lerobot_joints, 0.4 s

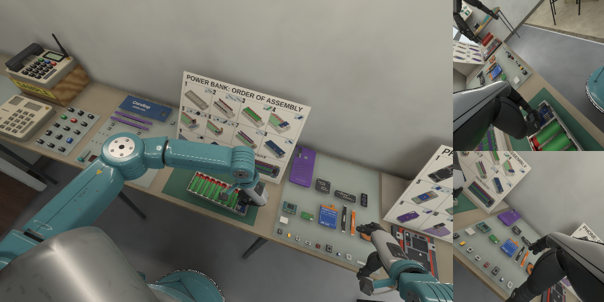R joints 8 59 36 130 67 -100 19, 400 -430 1007, 0 0 -100, 100 0 0, 96, tips 15 -12 123, 21 106 124, 4 106 125. L joints 98 -3 -92 75 93 -68 -15, 461 -108 908, 3 30 -95, 1 96 30, 9, tips 15 -30 124, 16 -62 126, 7 -45 65. Torso joints 253. Base. Camera 202 -95 1620, 50 13 -86, 33 -94 5
{"right_j1.pos": 8.0, "right_j2.pos": 59.2, "right_j3.pos": 36.2, "right_j4.pos": 129.7, "right_j5.pos": 67.4, "right_j6.pos": -99.6, "right_j7.pos": 18.7, "right_grip.pos": 100, "right_thumb_x.pos": 15.0, "right_thumb_y.pos": -12.0, "right_thumb_z.pos": 123.1, "right_index_x.pos": 21.2, "right_index_y.pos": 105.6, "right_index_z.pos": 124.2, "right_middle_x.pos": 4.1, "right_middle_y.pos": 106.3, "right_middle_z.pos": 125.3, "left_j1.pos": 98.1, "left_j2.pos": -2.5, "left_j3.pos": -92.4, "left_j4.pos": 74.5, "left_j5.pos": 92.5, "left_j6.pos": -67.8, "left_j7.pos": -15.3, "left_grip.pos": 9, "left_thumb_x.pos": 15.3, "left_thumb_y.pos": -29.9, "left_thumb_z.pos": 124.4, "left_index_x.pos": 15.6, "left_index_y.pos": -62.4, "left_index_z.pos": 125.6, "left_middle_x.pos": 6.7, "left_middle_y.pos": -44.6, "left_middle_z.pos": 65.0, "t1.pos": 252.6, "forward.pos": 0.0, "left.pos": 0.0, "turn_left.pos": 0.0}

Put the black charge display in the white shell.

{"right_j1.pos": 8.0, "right_j2.pos": 59.2, "right_j3.pos": 36.2, "right_j4.pos": 129.7, "right_j5.pos": 67.4, "right_j6.pos": -99.6, "right_j7.pos": 18.7, "right_grip.pos": 100, "right_thumb_x.pos": 15.0, "right_thumb_y.pos": -12.0, "right_thumb_z.pos": 123.1, "right_index_x.pos": 21.2, "right_index_y.pos": 105.6, "right_index_z.pos": 124.3, "right_middle_x.pos": 4.0, "right_middle_y.pos": 106.3, "right_middle_z.pos": 125.3, "left_j1.pos": 96.2, "left_j2.pos": -2.4, "left_j3.pos": -92.7, "left_j4.pos": 73.6, "left_j5.pos": 92.3, "left_j6.pos": -67.0, "left_j7.pos": -17.1, "left_grip.pos": 0, "left_thumb_x.pos": 16.3, "left_thumb_y.pos": -35.9, "left_thumb_z.pos": 123.4, "left_index_x.pos": 16.6, "left_index_y.pos": -57.4, "left_index_z.pos": 124.6, "left_middle_x.pos": 6.7, "left_middle_y.pos": -44.6, "left_middle_z.pos": 64.9, "t1.pos": 252.6, "forward.pos": 0.1, "left.pos": -0.1, "turn_left.pos": 0.0}
